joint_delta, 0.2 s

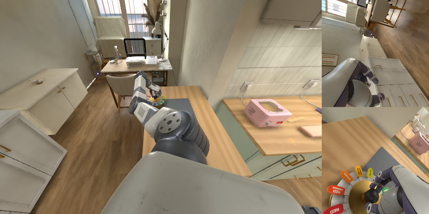R joints 55 35 65 42 -73 -90 82, 342 -790 88, 0 0 -100, -88 -48 0, 28, tips 15 23 125, 24 66 126, 6 65 126, -10 42 58, -22 42 52. L joints 93 93 -80 125 99 -49 -48, 480 338 324, 55 15 -82, -35 93 -6, 12, tips 15 -28 125, 16 -66 126, 7 -43 74, -10 -40 66, -22 -39 59. Torso joints 782. Base. Head -73 42. Camera 75 -81 640, 22 -71 -67, -96 -29 0

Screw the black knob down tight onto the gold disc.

R435432513672583588240511t500496500i500508500m500508500r500499501l501499501 L500500500501499500501499t500501500i500500500m500500500r500500499l500500500 B500500500 E501500
